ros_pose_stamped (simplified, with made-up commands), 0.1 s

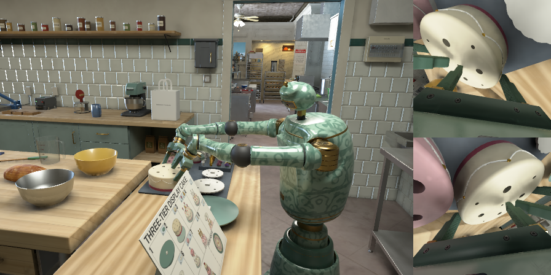R 728 -206 92, 39 54 -74, -55 78 29, 102. L 686 -80 93, 55 -19 -81, -17 93 -33, 84. Base. Camera 598 1285 637, -5 -97 -26, -100 5 1
right_pose: {position: {x: 0.7276, y: -0.2059, z: 0.0924}, orientation: {x: -0.233, y: 0.904, z: 0.231, w: 0.274}}
right_gripper: {position: 0.1020}
left_pose: {position: {x: 0.6856, y: -0.0795, z: 0.0925}, orientation: {x: -0.132, y: 0.943, z: -0.138, w: 0.273}}
left_gripper: {position: 0.0841}
base: {forward: 0.0000, left: 0.0000, turn_left: 0.000}

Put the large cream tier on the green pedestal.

right_pose: {position: {x: 0.7252, y: -0.1955, z: 0.0974}, orientation: {x: -0.242, y: 0.899, z: 0.247, w: 0.268}}
right_gripper: {position: 0.0980}
left_pose: {position: {x: 0.6858, y: -0.0878, z: 0.0976}, orientation: {x: -0.128, y: 0.940, z: -0.158, w: 0.275}}
left_gripper: {position: 0.0800}
base: {forward: 0.0002, left: 0.0001, turn_left: 0.000}
